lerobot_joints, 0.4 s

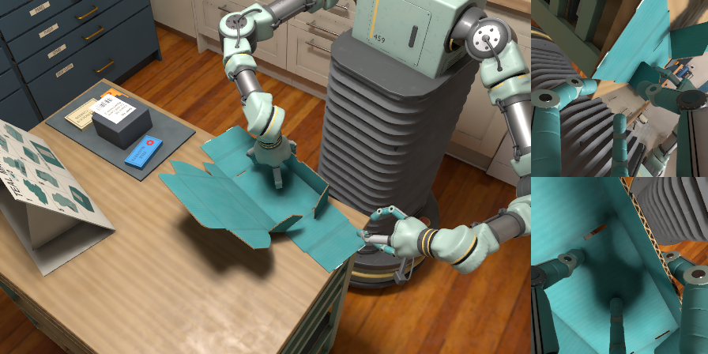R joints 84 14 -96 79 -121 113 94, 480 -53 27, -24 -9 -97, -41 91 2, 81, tips 0 -54 146, 41 22 147, -41 18 145. L joints 36 53 -31 86 -97 97 -40, 478 260 54, 2 -82 -57, 90 -23 37, 52, tips 0 32 146, 34 -19 146, -27 -16 146. Torso joints 315. Base. Camera 1103 551 1031, -44 -46 -77, -71 70 -1
{"right_j1.pos": 83.8, "right_j2.pos": 13.6, "right_j3.pos": -95.8, "right_j4.pos": 79.4, "right_j5.pos": -120.6, "right_j6.pos": 112.6, "right_j7.pos": 94.3, "right_grip.pos": 57, "right_thumb_x.pos": 0.0, "right_thumb_y.pos": -54.2, "right_thumb_z.pos": 146.2, "right_index_x.pos": 40.6, "right_index_y.pos": 22.4, "right_index_z.pos": 146.9, "right_middle_x.pos": -41.1, "right_middle_y.pos": 18.5, "right_middle_z.pos": 145.3, "left_j1.pos": 36.2, "left_j2.pos": 53.2, "left_j3.pos": -31.5, "left_j4.pos": 86.2, "left_j5.pos": -96.7, "left_j6.pos": 97.2, "left_j7.pos": -40.3, "left_grip.pos": 37, "left_thumb_x.pos": 0.0, "left_thumb_y.pos": 32.3, "left_thumb_z.pos": 146.1, "left_index_x.pos": 33.7, "left_index_y.pos": -19.5, "left_index_z.pos": 146.3, "left_middle_x.pos": -27.2, "left_middle_y.pos": -15.5, "left_middle_z.pos": 145.9, "t1.pos": 315.4, "forward.pos": 0.0, "left.pos": 0.0, "turn_left.pos": 0.0}

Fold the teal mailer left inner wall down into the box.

{"right_j1.pos": 83.5, "right_j2.pos": 12.6, "right_j3.pos": -97.3, "right_j4.pos": 76.8, "right_j5.pos": -120.4, "right_j6.pos": 113.3, "right_j7.pos": 92.5, "right_grip.pos": 46, "right_thumb_x.pos": 0.0, "right_thumb_y.pos": -54.2, "right_thumb_z.pos": 146.1, "right_index_x.pos": 21.7, "right_index_y.pos": 12.3, "right_index_z.pos": 142.8, "right_middle_x.pos": -42.9, "right_middle_y.pos": 20.8, "right_middle_z.pos": 147.8, "left_j1.pos": 34.5, "left_j2.pos": 50.3, "left_j3.pos": -32.9, "left_j4.pos": 84.5, "left_j5.pos": -98.5, "left_j6.pos": 95.5, "left_j7.pos": -45.6, "left_grip.pos": 36, "left_thumb_x.pos": 0.0, "left_thumb_y.pos": 34.1, "left_thumb_z.pos": 146.4, "left_index_x.pos": 29.0, "left_index_y.pos": -16.5, "left_index_z.pos": 146.6, "left_middle_x.pos": -29.5, "left_middle_y.pos": -17.4, "left_middle_z.pos": 146.4, "t1.pos": 314.6, "forward.pos": 0.1, "left.pos": 0.1, "turn_left.pos": 0.0}
